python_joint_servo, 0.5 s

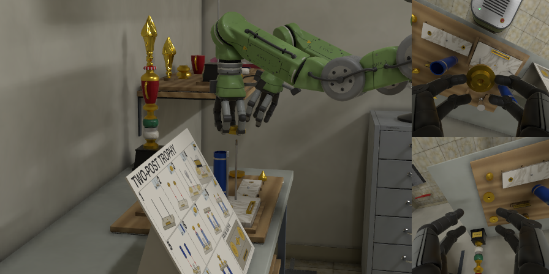R joints 12 -30 71 74 141 116 51, 496 -289 959, 34 -7 -94, 21 98 0, 58, tips 18 -37 147, 18 36 147, -18 36 147, -18 -37 147. L joints -18 8 51 56 116 153 66, 528 47 971, 0 0 -100, -37 93 0, 42, tips 18 29 131, 18 -29 130, -18 -23 128, -18 22 128. Torso joints 762. Base. Camera 284 1584 1270, 19 -96 -19, -98 -19 0
right.servo_j([0.213, -0.532, 1.242, 1.284, 2.468, 2.020, 0.895])
right.gripper.move(0.058)
right.move_thumb(0.018, -0.037, 0.147)
right.move_index(0.018, 0.036, 0.147)
right.move_middle(-0.018, 0.036, 0.147)
right.move_ring(-0.018, -0.037, 0.147)
left.servo_j([-0.318, 0.136, 0.892, 0.971, 2.020, 2.672, 1.145])
left.gripper.move(0.042)
left.move_thumb(0.018, 0.029, 0.131)
left.move_index(0.018, -0.029, 0.130)
left.move_middle(-0.018, -0.023, 0.128)
left.move_ring(-0.018, 0.022, 0.128)
torso.move(0.762)
base.move(0.000, 0.000, 0.000)

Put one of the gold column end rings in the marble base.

right.servo_j([0.215, -0.542, 1.247, 1.293, 2.467, 2.023, 0.892])
right.move_index(0.018, 0.037, 0.147)
right.move_middle(-0.018, 0.037, 0.147)
left.servo_j([-0.320, 0.125, 0.904, 0.974, 2.014, 2.680, 1.141])
left.gripper.move(0.027)
left.move_thumb(0.018, 0.025, 0.129)
left.move_index(0.018, -0.023, 0.128)
base.move(0.002, 0.000, 0.000)
